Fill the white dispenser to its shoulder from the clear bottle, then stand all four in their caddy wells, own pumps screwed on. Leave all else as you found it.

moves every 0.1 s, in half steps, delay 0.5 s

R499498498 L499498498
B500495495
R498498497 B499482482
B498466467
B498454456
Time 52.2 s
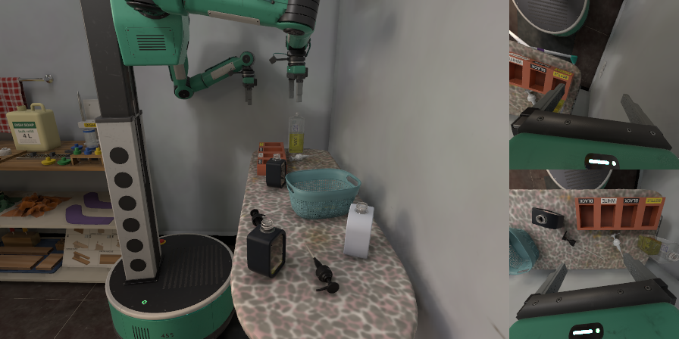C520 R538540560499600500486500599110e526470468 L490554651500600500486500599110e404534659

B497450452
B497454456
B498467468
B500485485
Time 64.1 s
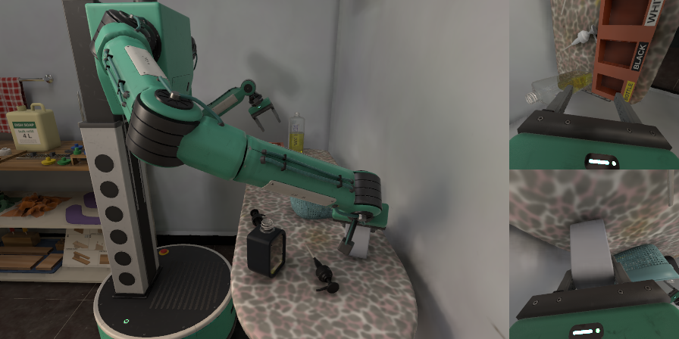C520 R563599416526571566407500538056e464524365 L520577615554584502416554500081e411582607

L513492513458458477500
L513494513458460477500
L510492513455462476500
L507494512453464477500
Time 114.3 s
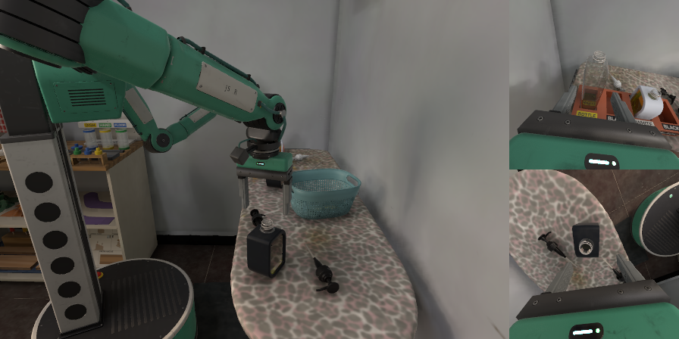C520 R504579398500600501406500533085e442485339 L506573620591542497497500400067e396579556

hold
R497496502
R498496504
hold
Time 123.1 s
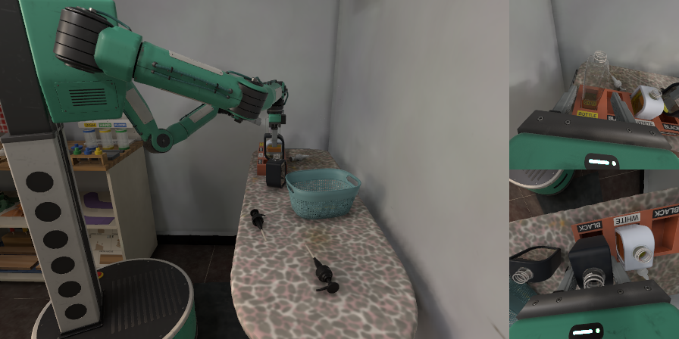C520 R518584552500600500504500600056e492525463 L506573620591542497497500400067e396579556

R499510498
R498508497
R498508497
R498510497
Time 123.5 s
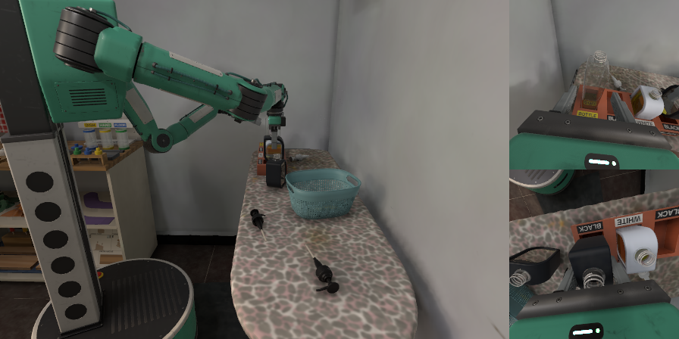C520 R517587552500600500503500600056e491526463 L506573620591542497497500400067e396579556

R499510498
R499508498
R499508498
R499508498
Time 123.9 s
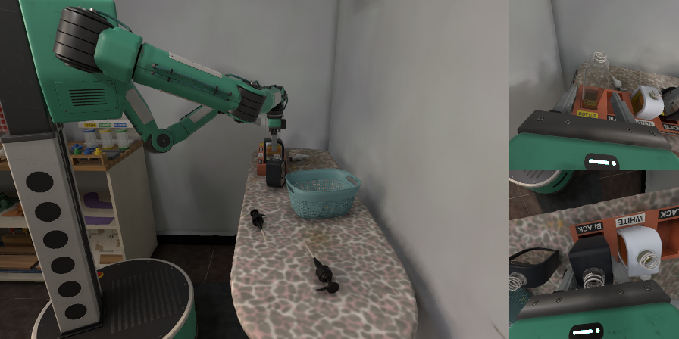C520 R517589552500600500503500600056e491527463 L506573620591542497497500400067e396579556

R499508498
R499508498
R498510497
R498510497
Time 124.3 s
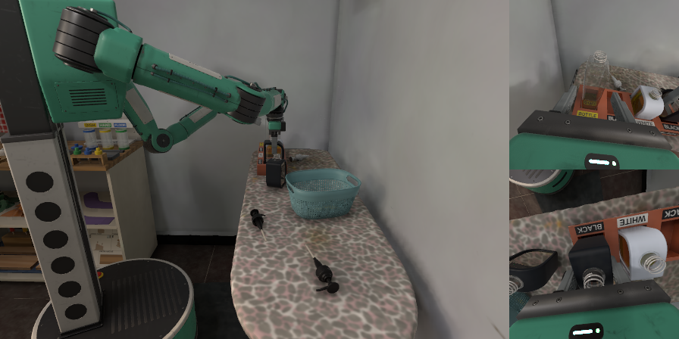C520 R517592552500600500503500600056e490528463 L506573620591542497497500400067e396579556

R499510498
R499508498
R497508499
R498508497
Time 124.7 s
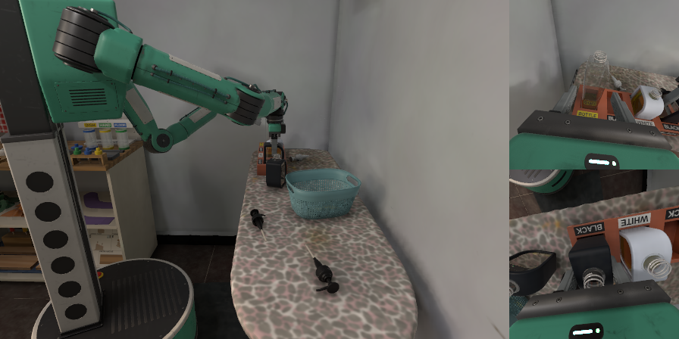C520 R517594552500600500503500600056e489529464 L506573620591542497497500400067e396579556

R499498498
hold
hold
hold
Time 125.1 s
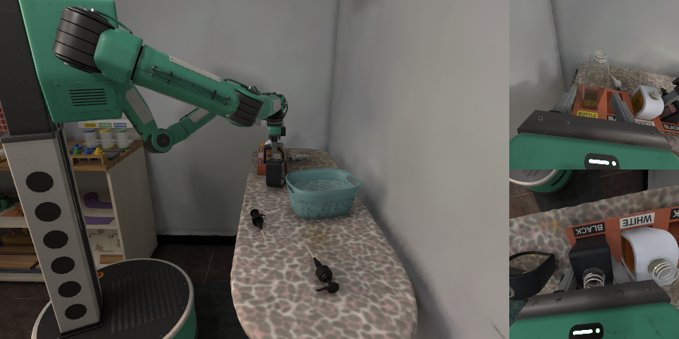C520 R517597552500600500503500600056e489530464 L506573620591542497497500400067e396579556

hold
hold
hold
hold
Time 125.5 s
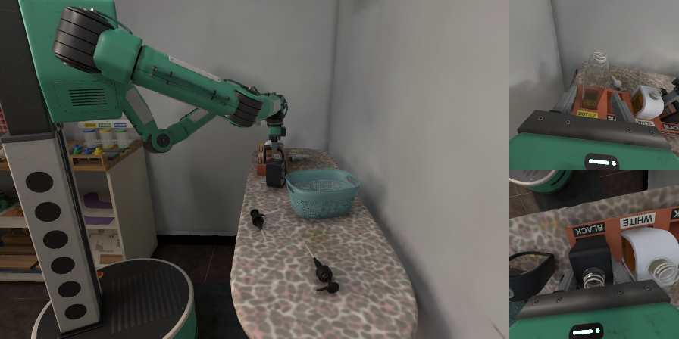C520 R518597552500600500503500600056e489530464 L506573620591542497497500400067e396579556

hold
hold
hold
R498498497500500500515
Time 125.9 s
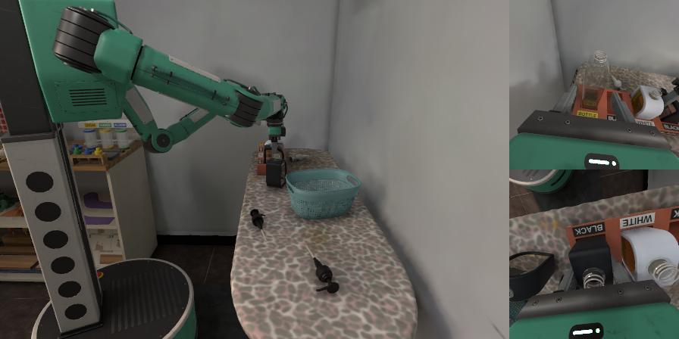C520 R518597552500600500503500600056e489530464 L506573620591542497497500400067e396579556

hold
hold
hold
R497496499
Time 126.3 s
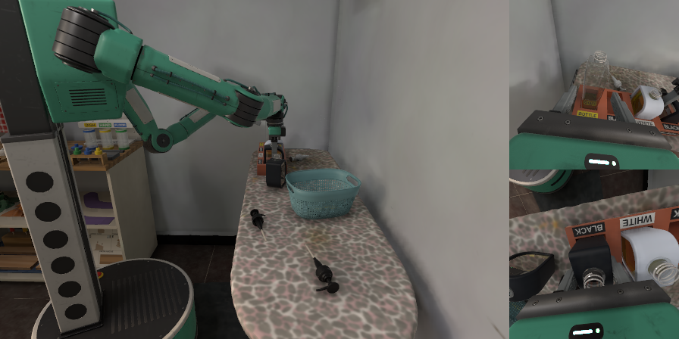C520 R518597552500600500503500600056e489530464 L506573620591542497497500400067e396579556

R497484499
R499468498
R501444497
R498424497 L498496497500500500518
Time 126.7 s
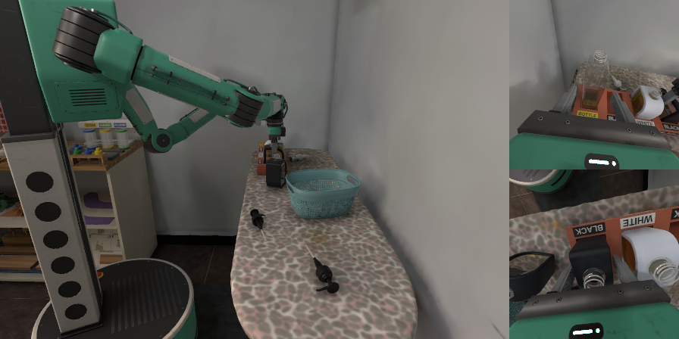C520 R517597552500600500503500600071e489530464 L506573620591542497497500400067e396579556

R498406492502496499500 L499484491507504503500
R496398482502494499500e525458475 L500468481515508509500
R493398462502488496500e528458455 L506448459528514518500
R488404442503484493500e529466433 L507438435538522524500
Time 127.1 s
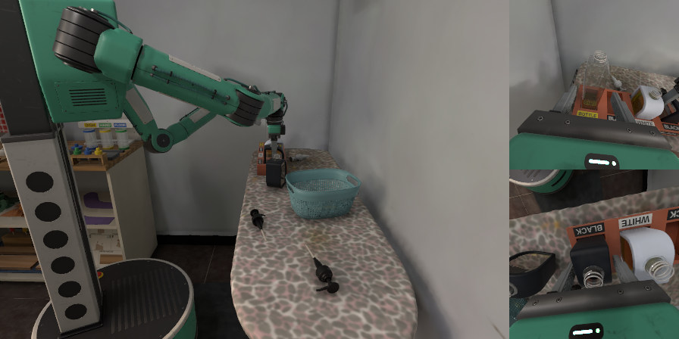C520 R517593552500600500503500600071e490528463 L506573620591542497497500400067e396579556

R483418422505482492500 L510442409545530528500
R480430407505480492500 L511454395545532531500
R480444398505478492500 L515464386542536531500
R477454392505478492500 L515476378540538532500
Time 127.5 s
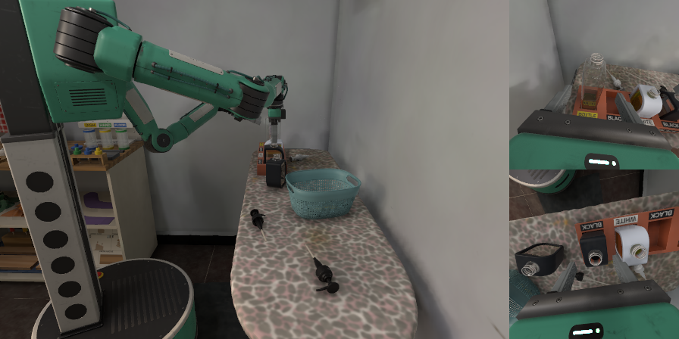C520 R517573550501600501500499600071e495520457 L506569618589546497493507400085e397579557

R474464389505480492500 L516486376538540531500e536474513
R475468386504480491500 L514492374535542530500e541472510
R475474386502480492500 L513498375532544530500e546468502
R475478386502480492500 L513502375530546531500
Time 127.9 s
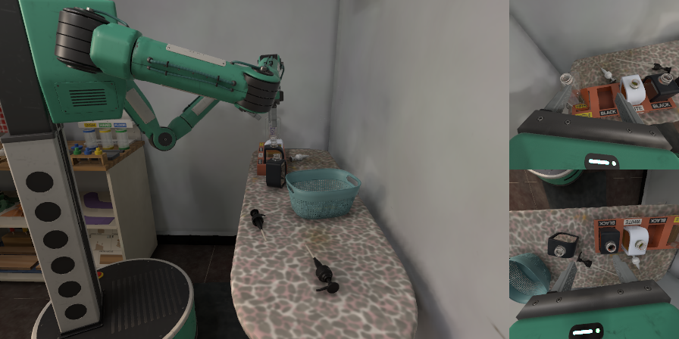C520 R514557534507600505486496599071e500516436 L509558599576564497469533411085e401576561

R474482385502480492500 L513506375528548530500
R474484385503478489500e457478372 L511512376523548530500
R474486385503478489500e446472369 L509518377522550531500
R473488387502478487500 L509524380519552531500e556452480
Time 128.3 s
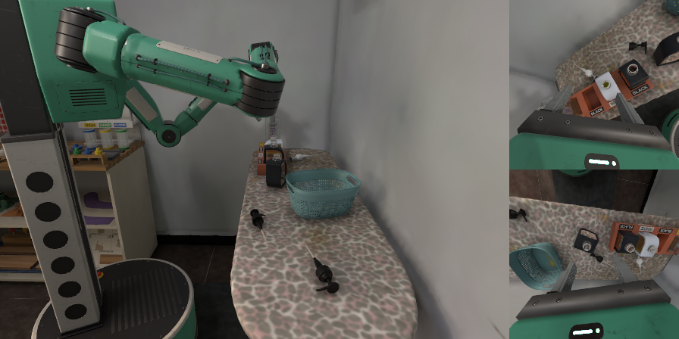C520 R509549511513599510471494596071e498514411 L512556573559581498437544436085e409570562

R475490394502478487500 L510534382514552531500e557440505
R477492401502478487500 L508544390513554532500e560428522
R482494424500480488500 L505560408509552530500e556428519
R486496450499484491500 L503570423503548528500e550436505
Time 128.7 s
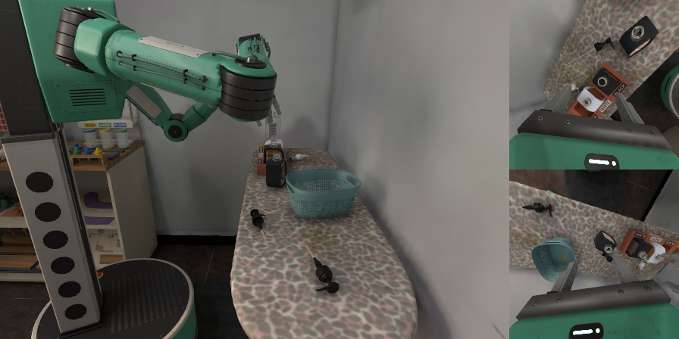C520 R504545486518597515456495590071e489510384 L515558547538592498411536471085e421562557

R494496478 L500562451500538523500e533456489
L500546474499526514500e517476482
R498498501 L498526489497514507500
hold
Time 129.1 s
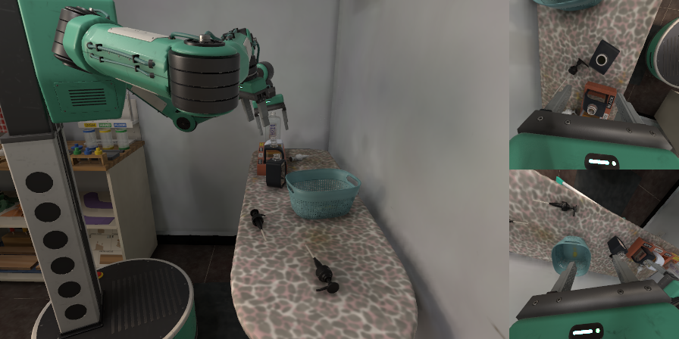C520 R500544464525595520442498582071e473502360 L517566522515599500402515511085e433549559

hold
hold
L497498499
hold
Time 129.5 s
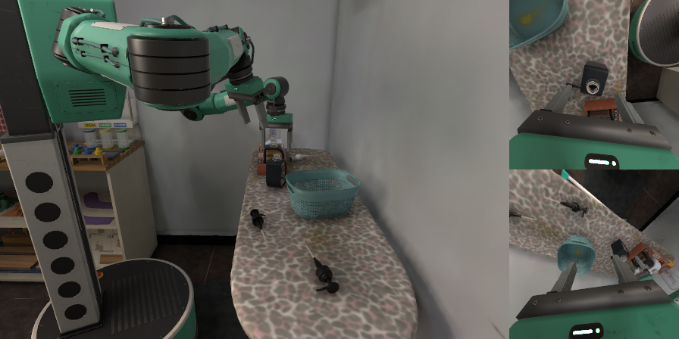C520 R499543460526594521438500578071e470501357 L518578513500600501406500535085e437543557

hold
hold
hold
hold
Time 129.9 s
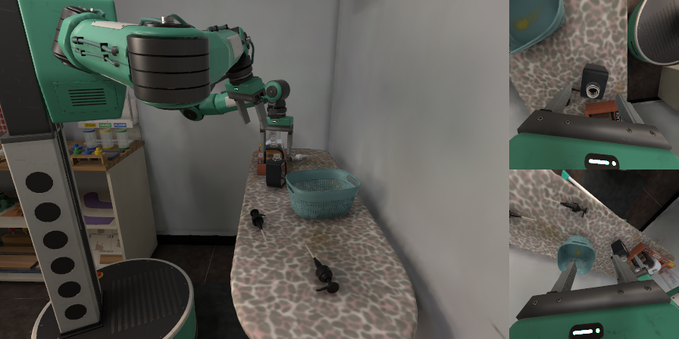C520 R499543460526594521438500578071e470501357 L518579513500600500407500536085e437543557

R496498505 L498498504
hold
hold
hold
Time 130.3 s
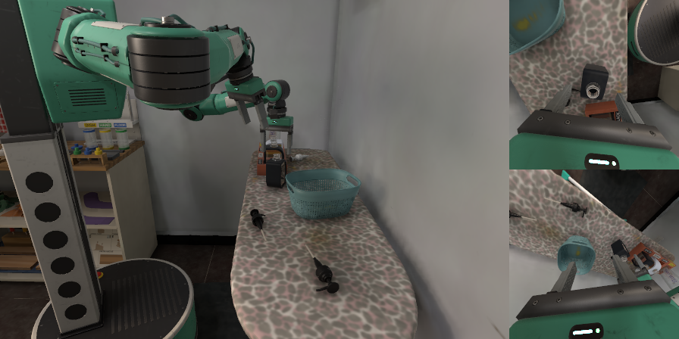C520 R499543460526594521438500579071e470501357 L518579513500600500407500536085e437543557

hold
L499514503
L501534506
L500554507
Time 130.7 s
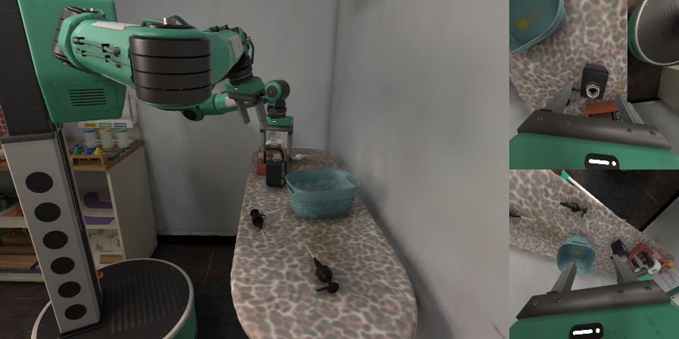C520 R499543460526594521438500579071e470501357 L518579513500600500407500536085e437543557

L499562505
L499560503502500499500
L498548501
L497528499
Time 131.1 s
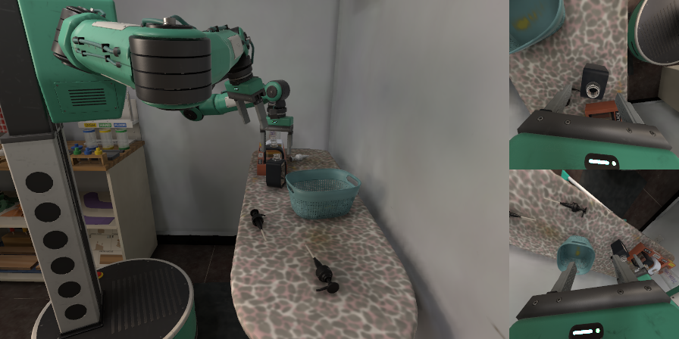C520 R499543460526594521438500579071e470501357 L518581514500600500407500536085e436544557

L498514501
hold
hold
L496498500500500500467
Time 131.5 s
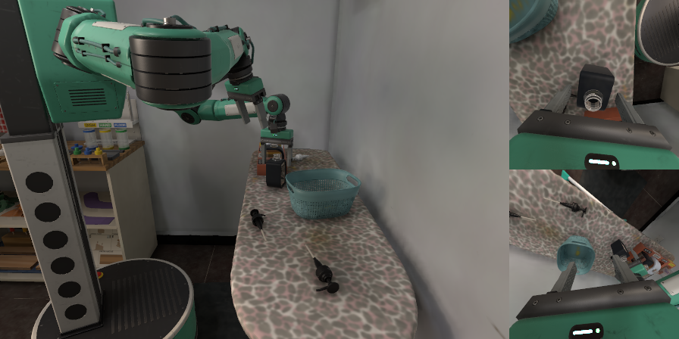C520 R499543460526594521438500579071e470501357 L519594514500600500407500536085e434547555

hold
hold
L498498501
hold
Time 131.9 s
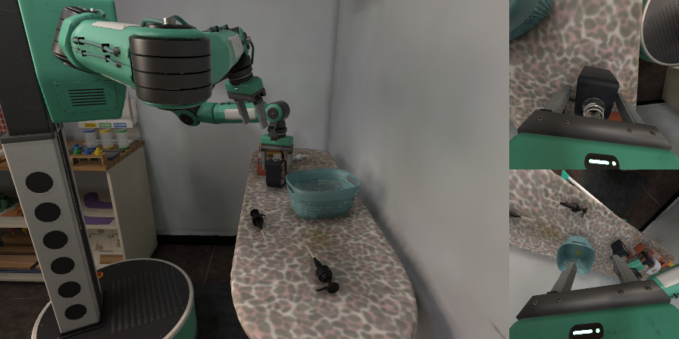C520 R499543460526594521438500579071e470501357 L519597514500600500407500536085e434548554

hold
L498498501500500500495
hold
hold
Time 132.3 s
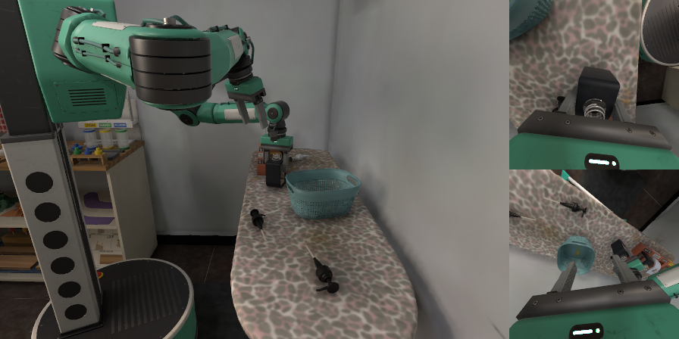C520 R499543460526594521438500579071e470501357 L519597514500600500407500536055e434548554

hold
hold
hold
L498486501
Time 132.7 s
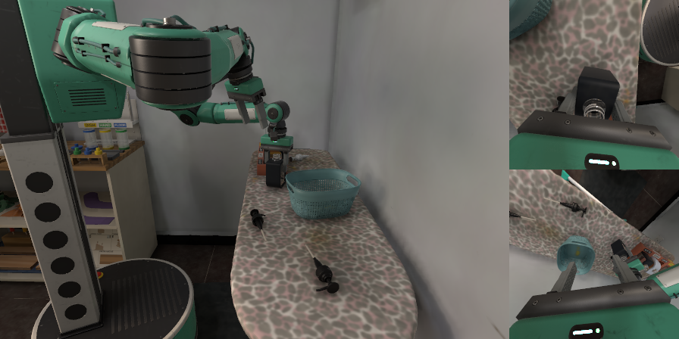C520 R499543460526594521438500579071e470501357 L519597514500600500407499536055e434547554

L498470501
L497446502499502498500
L498424504500504500500e515476517
L499406510500508500500e521466520
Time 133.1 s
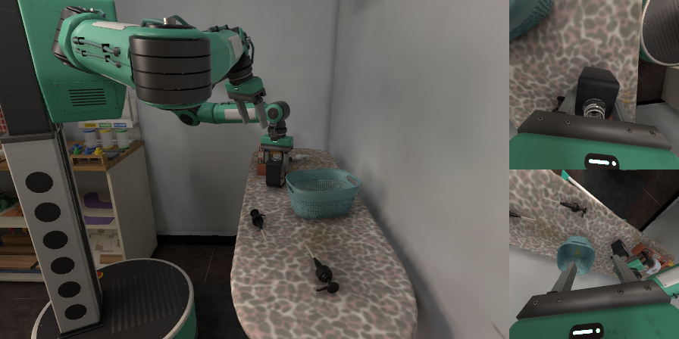C520 R499543460526594521438500579071e470501357 L519597514500600500407499536055e434548554

L499396517500514500500e522460524
L499394529500518500500e523446542
L499396540500522500500e527432559
L499404557498526501500e521428569
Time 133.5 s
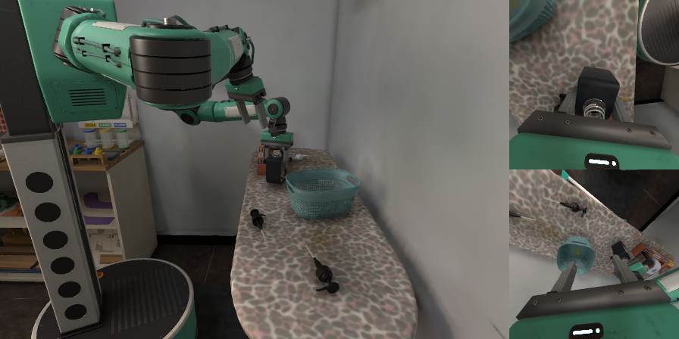C520 R499544460526594521438500578071e470501357 L518590514500600500407500537055e436545557

L499412568498528501500e515422578
L500422580500532500500e508412586
L498432588500534500500e500410589
L499446599500536500500e490432576
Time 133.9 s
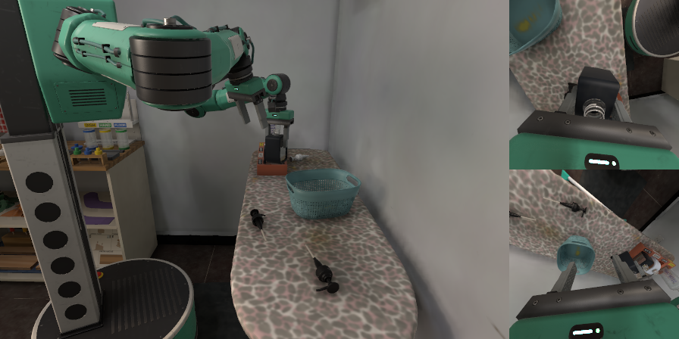C520 R499543460526594521438500578071e470501357 L519569519500600501411500546055e440535565

L498460604500536500500e483456564
L500474608500538500500
L499488610500538500500
L499502610499538498500
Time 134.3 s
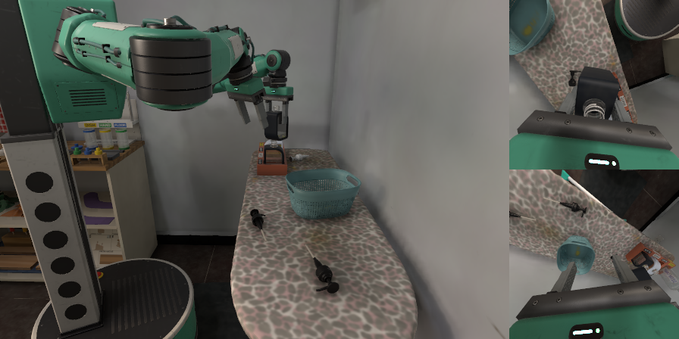C520 R499543460526594521438500579071e470501357 L519553531500600500421500562055e442523579

L498516609499538498500
L498532604502538499500
L499544599502538499500
L499560590502536499500
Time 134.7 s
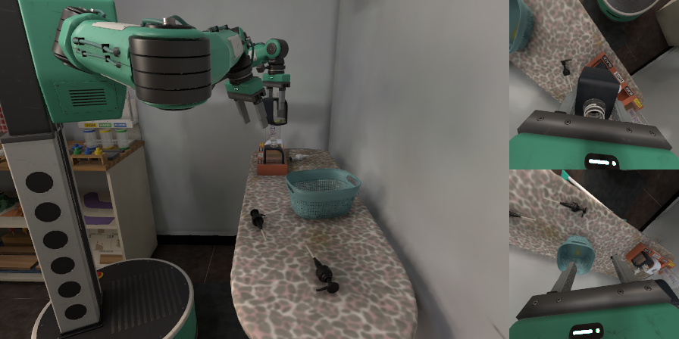C520 R499543460526594521438500578071e470501357 L519544555500600500444500583055e437511597

L498570581500532500500
L497582568500530500500e486520508
L498590555502526499500
L498594539501522497500
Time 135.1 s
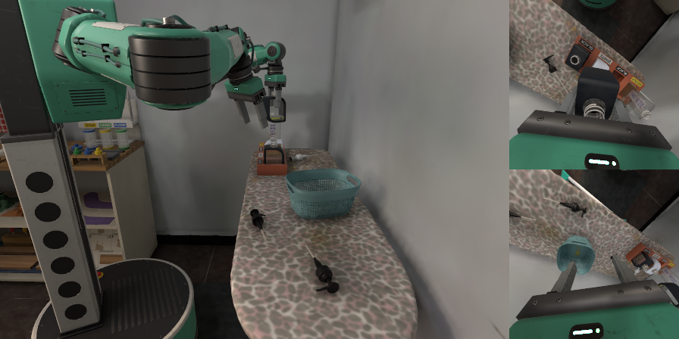C520 R499543460526594521438500579071e470501357 L520549577500600500469500595055e431512605

L497592525499518498500
L497570514500512500500
L498544504502508499500
L497520499
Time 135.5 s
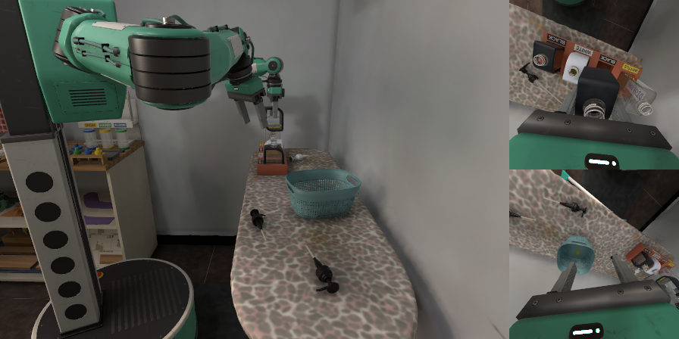C520 R499543460526594521438500579071e470501357 L520565594499600500491500600055e427516608

hold
hold
hold
hold
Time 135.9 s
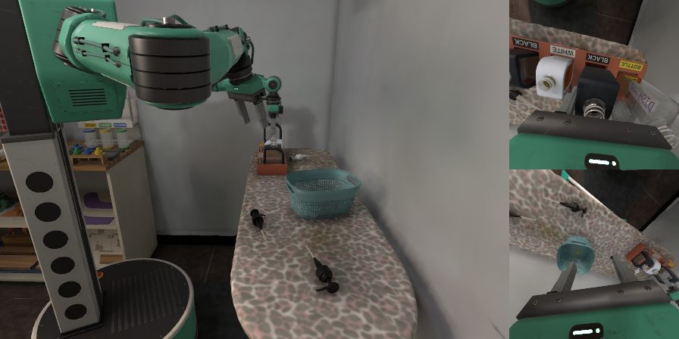C520 R499543460526594521438500579071e470501357 L520582599499600500503500600055e427523605

hold
hold
L500496500
L503496498
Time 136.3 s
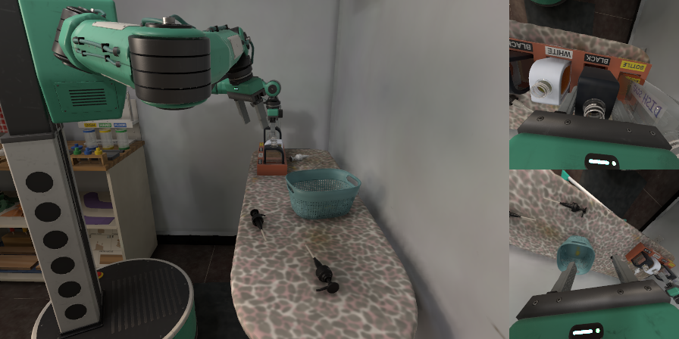C520 R499543460526594521438500578071e470501357 L520584598500600500504500600055e426523606

L502500496498500501500
L499504498
L497508499
L497510499
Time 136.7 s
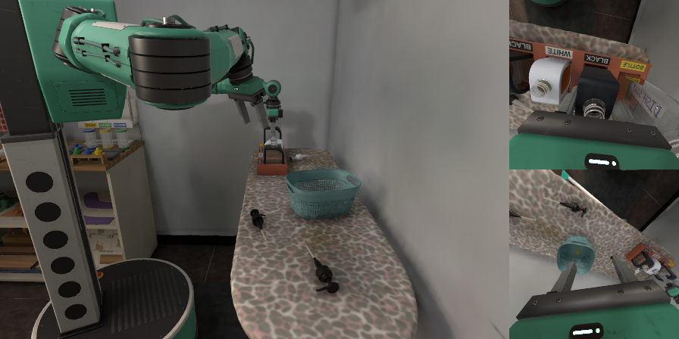C520 R499543460526594521438500579071e470501357 L520584598500600500504500600055e426523605

L497510499
L497508499
L497508499
L497508499
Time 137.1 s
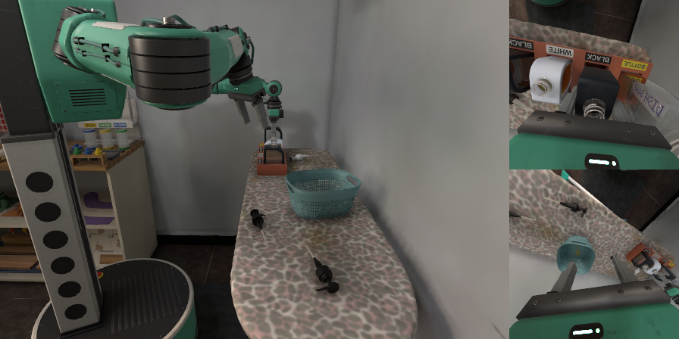C520 R499543460526594521438500579071e470501357 L520585598499600500504500600055e427523604

L497508499
L498510501
L498510501
L496510500
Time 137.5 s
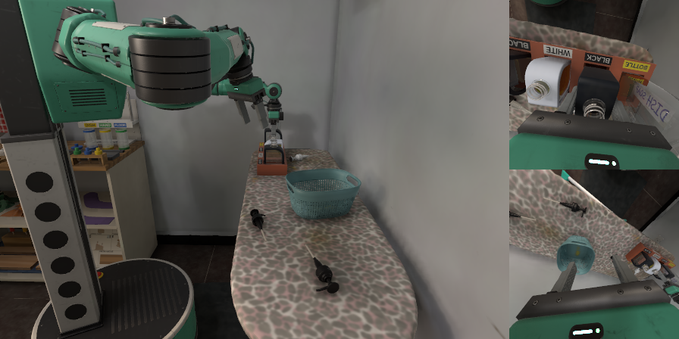C520 R499543460526594521438500579071e470501357 L520588598499600500504500600055e427524603

L496508500
L497508499
L497508499
L497510499
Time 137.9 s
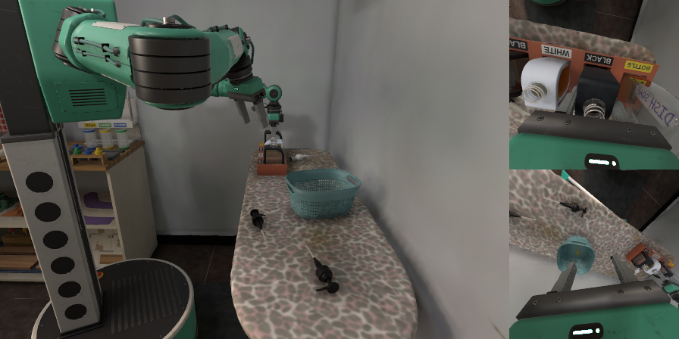C520 R499543460526594521438500579071e470501357 L521590598499600500504500600055e428525602

L498508501
L498508501
L497508499
L497506499
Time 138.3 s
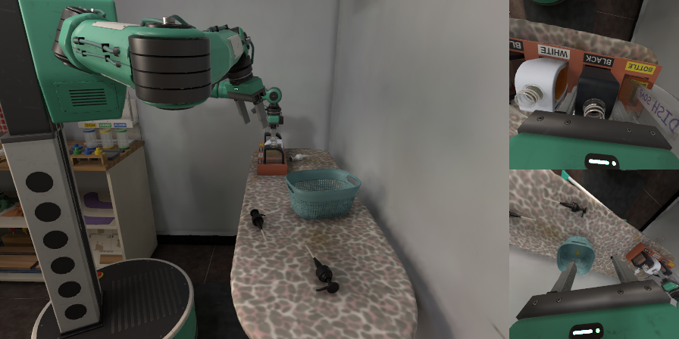C520 R499543460526594521438500579071e470501357 L521593598499600500504500600055e428527602

L497504499
L497498499
hold
hold
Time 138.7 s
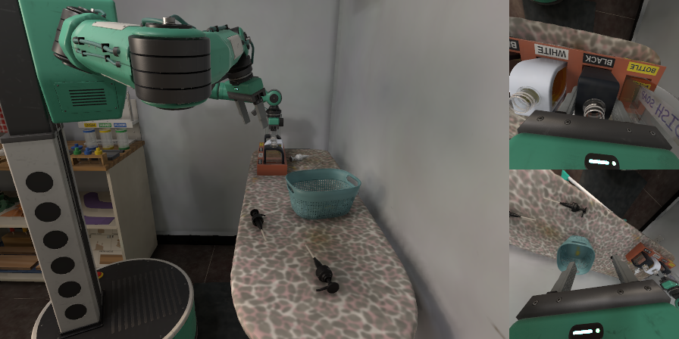C520 R499543460526594521438500579071e470501357 L521595598499600500504500600055e428527601

hold
hold
hold
L497498499499500498515
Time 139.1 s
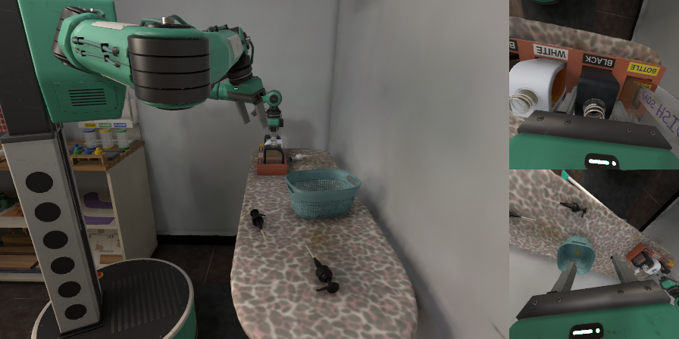C520 R499544460526594521438500579071e470501357 L520595598499600500504500600055e428527601

hold
hold
hold
L498490501
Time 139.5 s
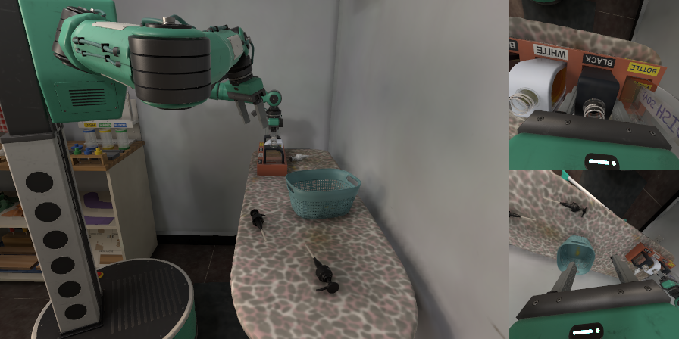C520 R499543460526594521438500579071e470501357 L520595598499600500504500600055e428527601

L498474501
L498450501
L498428501
L498424501
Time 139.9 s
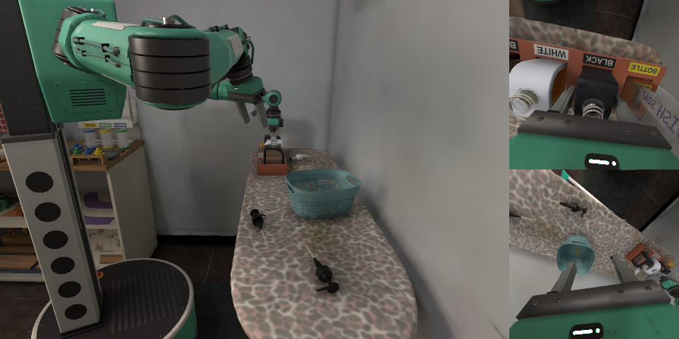C520 R499543460526594521438500579071e470501357 L520595598500600500504500600070e427528601

L497440499
L497464499
hold
L498496501
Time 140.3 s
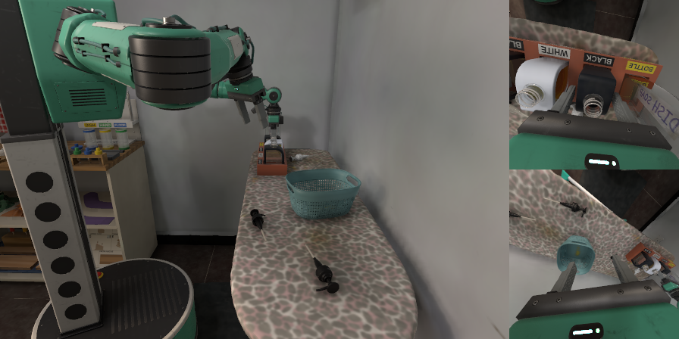C520 R499543460526594521438500579071e470501357 L521588598500600500504500600070e427524604

hold
hold
L497498499 B500498498
B500493491
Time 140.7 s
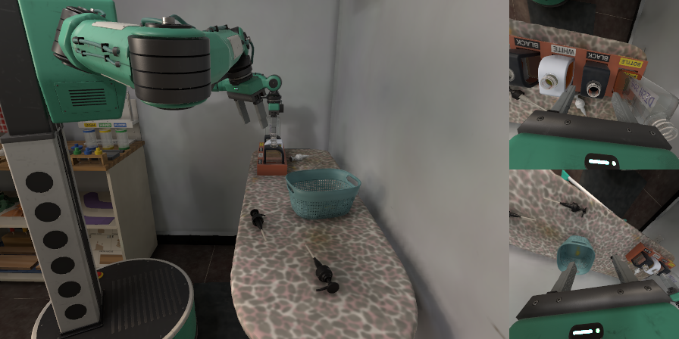C520 R499543460526594521438500579071e470501357 L521578598500600500504500600070e427521606

B499485480
B499477469
B498469458
B498463449
